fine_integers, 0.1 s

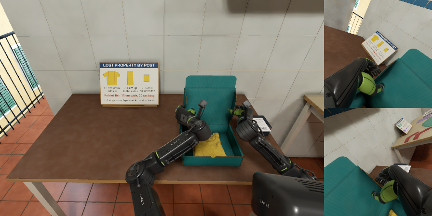R 660 -124 1031, 88 35 -34, 36 -93 -1, 29, tips 14 25 125, 21 69 125, 4 69 125, -12 69 122, -28 72 109. L 662 105 1032, 86 -37 -34, -39 -92 0, 29, tips 15 -25 124, 21 -70 125, 4 -69 125, -13 -69 122, -28 -71 109. Base. Camera -57 230 1572, 80 1 -60, 0 -100 -1
65965,-12428,103145,-23636,-4359,-16580,2882,1443,2534,12467,2126,6941,12491,386,6890,12520,-1222,6931,12191,-2787,7176,10948,66169,10457,103219,23545,-4790,16425,2931,1461,-2511,12435,2121,-6997,12544,408,-6888,12520,-1281,-6916,12166,-2792,-7119,10908,0,0,0

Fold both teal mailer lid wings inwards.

65985,-12611,103106,-23639,-4362,-16580,2953,1543,2434,12467,2121,6910,12537,390,6889,12517,-1219,6872,12187,-2783,7199,10949,66116,10670,103159,23545,-4794,16425,2872,1472,-2482,12438,2110,-6914,12580,411,-6886,12517,-1278,-6914,12162,-2786,-7139,10909,-5,-3,1
